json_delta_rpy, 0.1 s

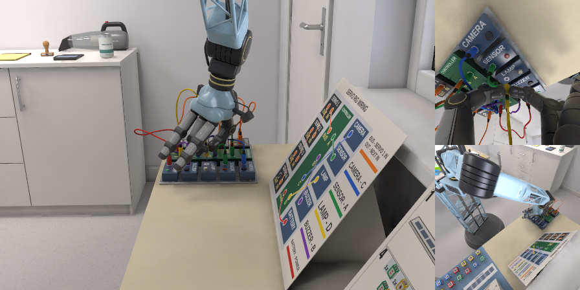R 663 178 67, -13 23 -96, -88 -47 1, 4, tips 0 -15 157, 30 127 155, 0 12 161, -30 119 162. Base. Camera 339 -862 463, 30 89 -33, 95 -33 -2

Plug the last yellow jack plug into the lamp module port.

{"arm": {"position": {"x": 0.5, "y": 1.3, "z": -3.0}, "rotation": {"roll": -0.2, "pitch": 0.5, "yaw": 0.0}, "grip": 0.00}}
